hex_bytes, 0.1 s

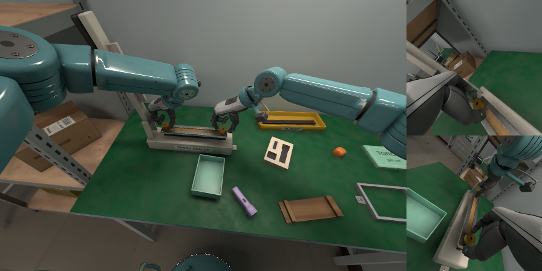R 73 402 389, 1 100 0, -93 1 36, 20, tips 15 23 124, 16 71 125, 6 43 74. L -142 401 413, 0 100 0, 94 0 -34, 19, tips 15 -23 124, 15 -71 125, 6 -43 73. Base. Camera 512, 0 75 66, 100 0 0

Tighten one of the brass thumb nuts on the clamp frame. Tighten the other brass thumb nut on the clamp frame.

7FB7F78018017F95A1CBB8008008008008008008008008008008008007FE7FF5A8CD8800800800800800800800800800800800800
